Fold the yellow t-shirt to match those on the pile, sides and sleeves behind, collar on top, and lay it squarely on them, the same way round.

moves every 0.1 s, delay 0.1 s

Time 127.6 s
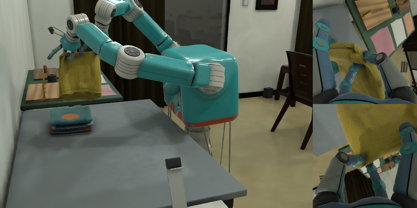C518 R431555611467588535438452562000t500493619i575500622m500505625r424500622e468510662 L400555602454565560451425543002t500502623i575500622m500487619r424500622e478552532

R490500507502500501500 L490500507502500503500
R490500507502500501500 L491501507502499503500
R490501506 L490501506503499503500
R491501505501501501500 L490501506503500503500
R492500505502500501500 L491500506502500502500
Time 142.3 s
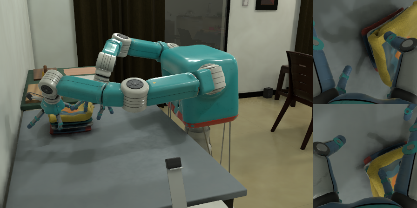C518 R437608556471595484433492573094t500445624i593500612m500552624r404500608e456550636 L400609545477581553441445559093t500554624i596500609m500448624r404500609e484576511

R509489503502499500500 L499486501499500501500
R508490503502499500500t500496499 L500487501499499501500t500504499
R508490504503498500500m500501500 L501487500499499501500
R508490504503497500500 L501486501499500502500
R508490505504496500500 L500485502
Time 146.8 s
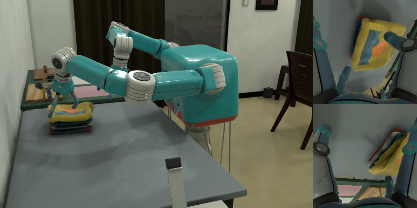C518 R456595586478597510403478509126t500427623i593500612m500573623r404500608e452538651 L409594548475586544406468510086t500550623i593500612m500451623r407500612e489568503

R500508511 L508516503503491491500i502500498r498500498
R500508510 L507516502502490491500i504500496r496500496
R500507509499501500500 L507517503502490491500
R500507508 L508518503502490491500
R500507508 L507516502502491492500
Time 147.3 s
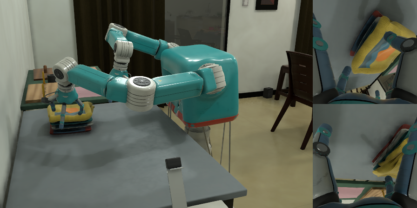C518 R456600591479597509403478510126t500427623i593500612m500573623r404500608e449540656 L413604549482587545402484490086t500550623i592500612m500451623r408500612e489572501

R500507507 L507515501502492493500
R500507507 L506513502502493493500
R500508507 L505510502501494494500
R500508507e498502505 L504507502500495496500
R500508507e498501506 L503505501500497498500
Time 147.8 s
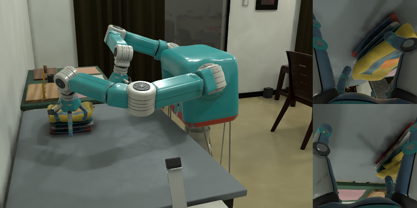C518 R455605595479597509403478510126t500427623i593500612m500573623r404500608e447542660 L416612550487588545403498476086t500550623i592500612m500451623r408500612e490576501

R500508507 L502502501
R500509507499500500500 L501500502
R500508507 L500499504
R500508507 L500499505
R500508506 L499498507
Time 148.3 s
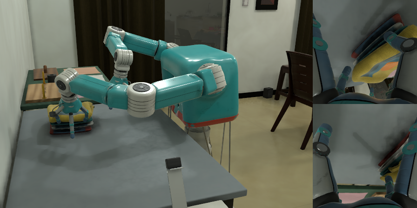C518 R454611599479597508403478510126t500427623i593500612m500573623r404500608e446544663 L416614551487588545403499475086t500550623i592500612m500451623r408500612e490577501

R500508506 L499499508
R500507506 L499499508
R500506505 L499499507
R500505505 L498498507
R500504504 L499499508
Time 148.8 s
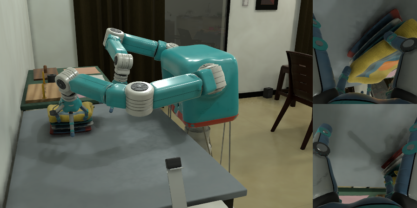C518 R454615602479597508403478510126t500427623i593500612m500573623r404500608e444547665 L415614555487588545403499475086t500550623i592500612m500451623r408500612e488577503

R500503503 L499499507
R501503503 L499498505
R501502502 L500498504
R501501501499499500500
L500499501
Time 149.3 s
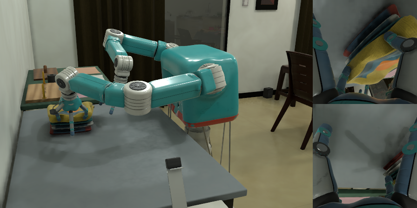C518 R453618603479597508403478510126t500427623i593500612m500573623r404500608e444548666 L414614558487588545403499475086t500550623i592500612m500451623r408500612e487577506

R501499501500500500500 L500498501
L501498501
R500498500
hold
hold
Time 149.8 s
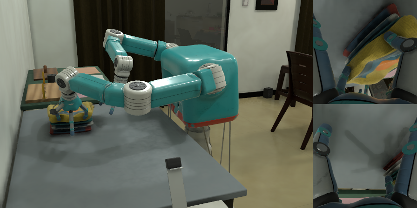C518 R453618604479597507403478509126t500427623i593500612m500573623r404500608e444548667 L414614558487588545403499475086t500550623i592500612m500451623r408500612e487577506

R501499499
R499499497
R497500495
R496501493
R495500493 L501499500500500499500
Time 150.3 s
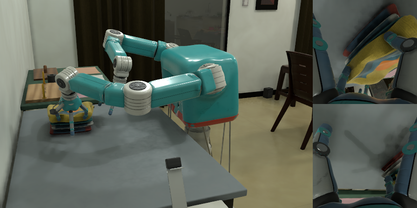C518 R452618602479597507403478509126t500427623i593500612m500573623r404500608e444549666 L414614558487588545403499475086t500550623i592500612m500451623r408500612e487577506

R495499494
R495499496
R494499498
R493499498
R493499498
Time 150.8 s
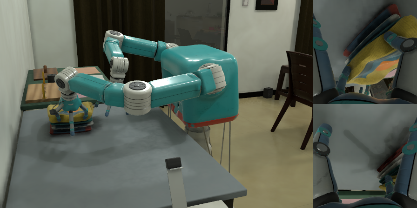C518 R449618599479598507403478509126t500427623i593500612m500573623r404500608e444550664 L414614558488588545403500475086t500550623i592500612m500451623r408500612e487577506

R493499498
R493498498
R493498498
R494498498
R496499499 L501498499
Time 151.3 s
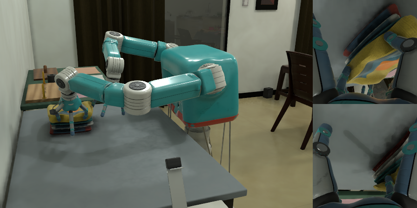C518 R445618598479598507403479509126t500427623i593500612m500573623r404500608e444550664 L414614558488588545403500475086t500550623i592500612m500451623r408500612e487577506

L501497498
R501498500 L502497495
R504497500 L503497493
R508497501 L503497492
R511497502 L503497491
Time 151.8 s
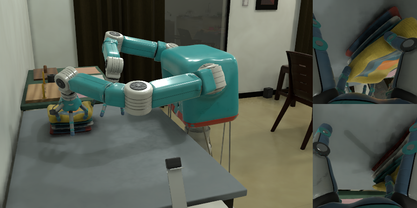C518 R445618597479598507403478509126t500427623i593500612m500573623r404500608e444550663 L415614556488588545403500475086t500550623i592500612m500451623r408500612e487577505

R512496502 L503497491
R512496501 L503497492
R510497501 L503497494
R508498501 L502498496
hold
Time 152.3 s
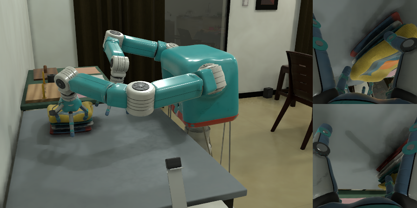C518 R450617598479597507403478509126t500427623i593500612m500573623r404500608e444549663 L416613552488588545403500475086t500550623i592500612m500451623r408500612e489576502

R502498500
L501498500
hold
Lt500503500m500497500
R501498500 L501497500t500511500m500488500
R501497499 L501495499t500520500m500480500
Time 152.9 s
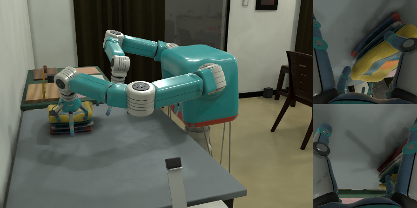C518 R451617598479597507403478509126t500427623i593500612m500573623r404500608e444549663 L416613551488588545403500475088t500551623i592500612m500449623r408500612e490576502

R502495498 L500491499500501501500m500480499
R503494497 L500488498499501502500t500510500m500486499
R503492496 L500486497498502502500t500506499i502500498
R503490495 L499484497498502502500
R504488494501500500500 L499483497498502503500
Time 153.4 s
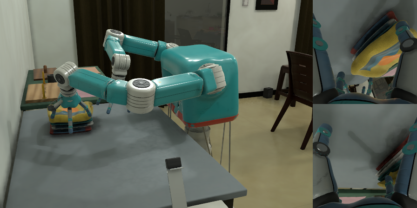C518 R452614597479597507403478509126t500427623i593500612m500573623r404500608e445548662 L416608550487589544403497477126t500571623i592500612m500427623r408500612e489574501

R504488493 L499482497498502503500i502500498
R505487492 L499482497498503503500
R505485492 L498483499498503502500
R505484491 L497483499498503502500
R505485491 L497483500498503503500
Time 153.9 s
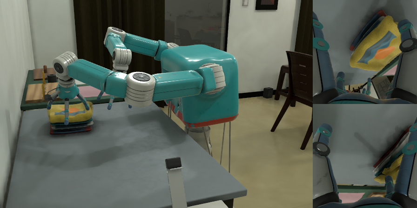C518 R454608592479597508403478509126t500427623i593500612m500573623r404500608e447545658 L414599549485590541402491482126t500573623i590500614m500427623r408500612e489569502

R505484491501500500500 L496483501498503503500
R506483491 L496482503497504503500
R506483490 L495481504497505503500
R505483490 L494480504497505503500
R505484491 L494479504497505504500
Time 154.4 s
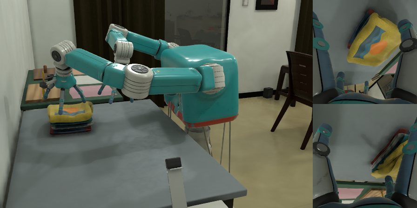C518 R457599587479597509403478509126t500427623i593500612m500573623r404500608e450541653 L411590550483591538402485490126t500573623i590500614m500427623r408500612e487563506

R505484491501501501500 L493479504497505504500
R505484491 L493480505497505503500
R505485491 L493480505497505503500
R505486493 L493481505498504504500
R505487493 L494482505498504503500
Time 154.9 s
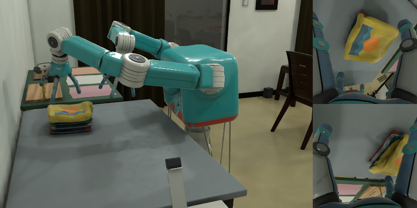C518 R459591582479597510403478510126t500427623i593500612m500573623r404500608e454537648 L407579552480592535402479501126t500573623i590500614m500427623r408500612e483555514

R504488493 L495484505497505503500
R503489494 L495485505497504503500
R503490495 L495487504498503502500
R503492496 L497488503499503501500
R502494498 L498491503499502501500
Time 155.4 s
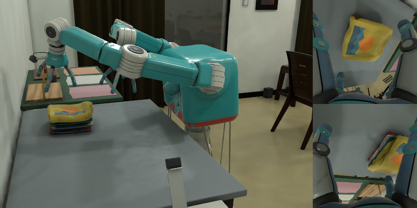C518 R461586579479597510403478510126t500427623i593500612m500573623r404500608e457535645 L404572554479592533404475509126t500573623i590500614m500427623r408500612e481549522

R502496499 L499494502499501501500
R502497499501500500500
L500498500
hold
hold
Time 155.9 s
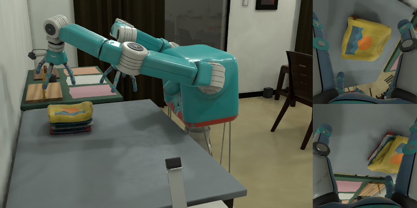C518 R461585578479597511403477509126t500427623i593500612m500573623r404500608e458534643 L403570555479592532404474511126t500573623i590500614m500427623r408500612e481548526

hold
hold
hold
hold
hold
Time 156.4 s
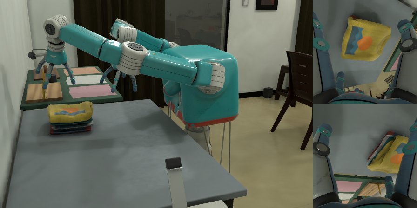C518 R461585578479597511403477509126t500427623i593500612m500573623r404500608e458534643 L403570555479592532404474511126t500573623i590500614m500427623r408500612e481547526

hold
hold
hold
hold
hold
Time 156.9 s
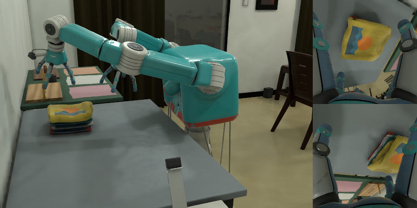C518 R461585578479597511403477509126t500427623i593500612m500573623r404500608e458534643 L403570555479592532404474511126t500573623i590500614m500427623r408500612e481547526

done
